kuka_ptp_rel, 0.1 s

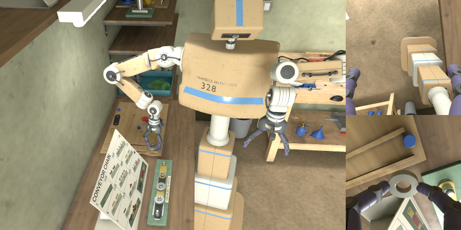R joints 22 72 -102 131 3 -61 14, 127 -346 83, 20 -4 -98, 23 97 0, 38, tips 0 -28 146, 0 27 146. L joints 126 26 -104 107 -83 32 -101, 357 200 444, 0 0 -100, 0 -100 0, 126, tips 0 75 146, 0 -74 147. Torso joints 713. Base. Camera 1121 74 1160, -75 -23 -63, -28 96 0

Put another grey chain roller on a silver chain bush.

R: PTP_REL {A1 4.09, A2 -4.32, A3 2.54, A4 -1.36, A5 -14.03, A6 0.49, A7 8.99}
R: GRIP(23.5)
L: PTP_REL {A1 0.03, A2 0.01, A3 0.03, A4 0.05, A5 -0.01, A6 0.02, A7 0.04}
